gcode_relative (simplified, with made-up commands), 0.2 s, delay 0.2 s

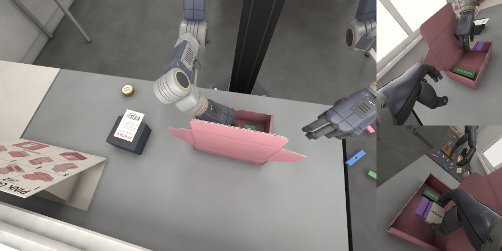R 477 -57 116, -1 1 -100, -1 100 1, 47, tips 15 12 124, 24 73 125, 6 74 126, -10 43 57, -22 42 52. L 442 201 176, -3 -20 -98, -84 54 -9, 48, tips 15 -15 125, 24 -78 125, 6 -78 125, -10 -40 66, -22 -39 59. Base. Camera 713 -28 682, -34 -21 -92, -28 95 -11

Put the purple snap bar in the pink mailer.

T1 G91 G1 X-0.7 Y-0.9 Z-37.9 A0.0 B0.0 C0.0 S32.1
T2 G91 G1 X0.0 Y0.0 Z0.0 A0.0 B0.0 C0.0 S47.7
